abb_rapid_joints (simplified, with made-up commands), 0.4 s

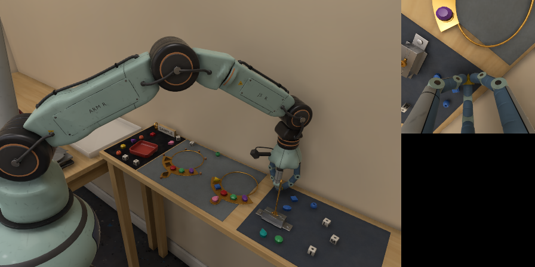R joints 14 51 63 2 58 -46, 614 -154 34, 1 0 -100, 86 52 0, 8, tips 0 -11 145, 11 6 146, -11 6 146. Torso joints 286. Camera 93 -640 608, 39 77 -50, 89 -45 0
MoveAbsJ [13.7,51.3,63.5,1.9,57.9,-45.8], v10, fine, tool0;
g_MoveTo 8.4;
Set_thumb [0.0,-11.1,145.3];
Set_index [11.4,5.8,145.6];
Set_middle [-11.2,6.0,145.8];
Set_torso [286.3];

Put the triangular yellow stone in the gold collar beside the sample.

MoveAbsJ [9.0,39.5,81.8,1.6,51.4,-50.1], v300, fine, tool0;
g_MoveTo 0.0;
Set_thumb [0.0,-3.6,141.4];
Set_index [-1.3,-0.9,138.4];
Set_middle [1.6,-1.6,138.6];
